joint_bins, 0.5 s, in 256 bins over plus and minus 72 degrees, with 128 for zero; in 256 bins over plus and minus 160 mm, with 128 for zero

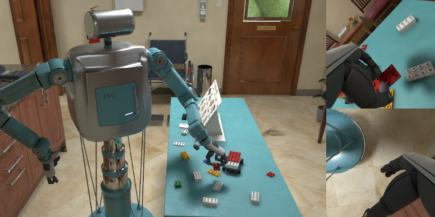R joints -14 74 -61 118 -138 46 -96, -3 -303 767, -73 41 -55, 45 -33 -83, 96, tips 15 -12 123, 21 106 124, 4 106 125. L joints 2 40 -23 102 -2 -80 88, 386 405 798, 0 0 -100, -54 -84 0, 8, tips 18 -31 107, 18 -62 108, 7 -45 63. Torso joints 389. Base. Camera 1469 -447 1707, -82 42 -40, 46 89 0

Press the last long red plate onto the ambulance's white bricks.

128 128 128 128 128 128 128 255 128 128 128 128 128 128 128 128 128 143 111 147 105 122 94 157 0 128 128 128 128 128 128 128 128 128 128 128 128 128
